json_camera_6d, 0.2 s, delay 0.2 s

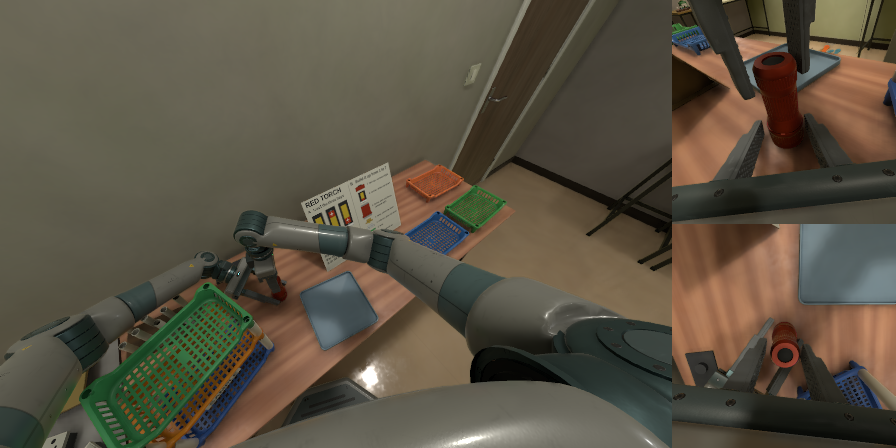R -199 184 726, 0 67 75, 31 71 -63, 52. L -201 242 793, 87 42 26, -17 74 -65, 62. Base. Camera 775, 0 -66 -75
{"right": {"position": [-0.199, 0.184, 0.726], "rotation": [0.950, -0.233, 0.206, 0.311, 0.709, -0.632], "gripper": 0.052}, "left": {"position": [-0.201, 0.242, 0.793], "rotation": [0.468, -0.520, -0.715, -0.169, 0.741, -0.649], "gripper": 0.062}, "base": [0.000, 0.000, 0.000]}

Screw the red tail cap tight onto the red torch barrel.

{"right": {"position": [-0.199, 0.157, 0.694], "rotation": [0.954, -0.224, 0.199, 0.300, 0.712, -0.635], "gripper": 0.052}, "left": {"position": [-0.230, 0.222, 0.776], "rotation": [0.467, -0.526, -0.711, -0.157, 0.742, -0.651], "gripper": 0.062}, "base": [0.000, 0.000, 0.000]}
